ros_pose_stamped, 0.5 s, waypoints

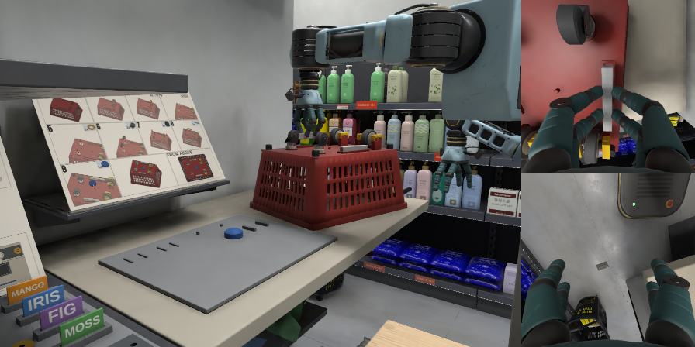R 334 -302 46, 0 0 -100, 0 100 0, 112, tips 19 -66 131, 19 66 131, -19 66 131, -19 -66 131. L 570 125 226, -4 2 -100, 100 5 -4, 7, tips 18 11 130, 19 -13 131, -19 -12 130, -19 11 130. Base. Camera -402 902 303, 84 -52 -17, -52 -85 0
right_pose: {position: {x: 0.3337, y: -0.3018, z: 0.0464}, orientation: {x: 0.000, y: -1.000, z: 0.000, w: 0.001}}
right_gripper: {position: 0.1117}
right_thumb: {thumb_x: 0.0186, thumb_y: -0.0659, thumb_z: 0.1312}
right_index: {index_x: 0.0186, index_y: 0.0657, index_z: 0.1312}
right_middle: {middle_x: -0.0186, middle_y: 0.0657, middle_z: 0.1312}
right_ring: {ring_x: -0.0186, ring_y: -0.0657, ring_z: 0.1312}
left_pose: {position: {x: 0.5701, y: 0.1251, z: 0.2261}, orientation: {x: -0.690, y: -0.724, z: 0.005, w: 0.022}}
left_gripper: {position: 0.0070}
left_thumb: {thumb_x: 0.0185, thumb_y: 0.0105, thumb_z: 0.1300}
left_index: {index_x: 0.0186, index_y: -0.0127, index_z: 0.1306}
left_middle: {middle_x: -0.0186, middle_y: -0.0123, middle_z: 0.1299}
left_ring: {ring_x: -0.0186, ring_y: 0.0110, ring_z: 0.1298}
base: {forward: 0.0000, left: 0.0000, turn_left: 0.000}

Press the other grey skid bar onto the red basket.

right_pose: {position: {x: 0.3338, y: -0.3021, z: 0.0462}, orientation: {x: 0.000, y: -1.000, z: 0.000, w: 0.001}}
left_pose: {position: {x: 0.5705, y: 0.1250, z: 0.2030}, orientation: {x: -0.688, y: -0.723, z: -0.029, w: 0.050}}
left_gripper: {position: 0.0000}
left_thumb: {thumb_x: 0.0185, thumb_y: -0.0142, thumb_z: 0.1152}
left_index: {index_x: 0.0186, index_y: 0.0244, index_z: 0.1046}
left_middle: {middle_x: -0.0186, middle_y: 0.0247, middle_z: 0.1039}
left_ring: {ring_x: -0.0186, ring_y: -0.0250, ring_z: 0.1047}
base: {forward: 0.0000, left: -0.0001, turn_left: 0.000}
